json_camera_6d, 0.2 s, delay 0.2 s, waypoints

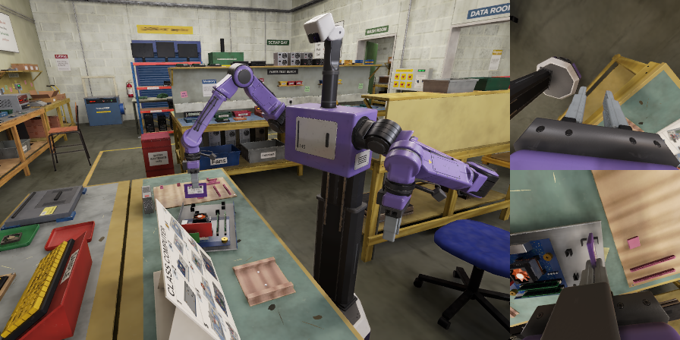R -266 67 1253, 1 94 34, -15 -34 93, 6. L 370 170 762, 1 94 34, -63 27 -73, 33. Base. Camera 599, -2 -94 -34
{"right": {"position": [-0.266, 0.067, 1.253], "rotation": [-0.988, 0.065, -0.139, -0.153, -0.336, 0.930], "gripper": 0.006}, "left": {"position": [0.370, 0.170, 0.762], "rotation": [0.778, 0.203, -0.595, -0.628, 0.273, -0.729], "gripper": 0.033}, "base": [0.000, 0.000, 0.000]}

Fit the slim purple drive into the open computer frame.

{"right": {"position": [-0.210, 0.095, 1.188], "rotation": [-0.990, 0.066, -0.127, -0.142, -0.332, 0.933], "gripper": 0.000}, "left": {"position": [0.369, 0.169, 0.762], "rotation": [0.772, 0.206, -0.601, -0.635, 0.267, -0.724], "gripper": 0.033}, "base": [0.000, 0.000, 0.000]}
